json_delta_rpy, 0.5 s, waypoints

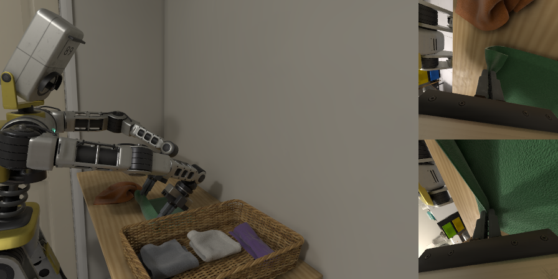R 443 -101 25, -67 -4 -74, 74 4 -67, 4. L 416 60 67, -53 -3 -85, 85 5 -53, 4. Base. Camera 181 -1028 532, 43 88 -21, 90 -43 4

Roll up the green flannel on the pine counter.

{"right": {"position": {"x": -0.1, "y": -0.4, "z": -0.2}, "rotation": {"roll": -0.1, "pitch": 0.1, "yaw": 0.0}, "grip": 0.02}, "left": {"position": {"x": -4.3, "y": 0.4, "z": -3.2}, "rotation": {"roll": -0.9, "pitch": 12.1, "yaw": -0.2}, "grip": 0.03}}
